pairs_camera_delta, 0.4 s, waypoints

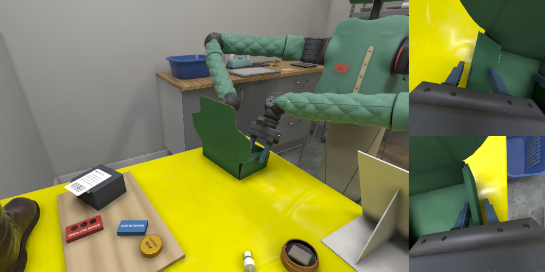R 45 51 1022, -33 93 17, -60 -34 73, 30. L 191 77 848, -35 93 14, -62 -34 71, 56. Base. Camera 1267, -1 -90 -44

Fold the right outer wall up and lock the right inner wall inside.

R: position x=-4 y=+12 z=+5 rotation rx=-1.5 ry=-0.8 rz=+1.9 | L: position x=+10 y=-46 z=+22 rotation rx=+9.4 ry=-25.5 rz=-13.6 grip=-1
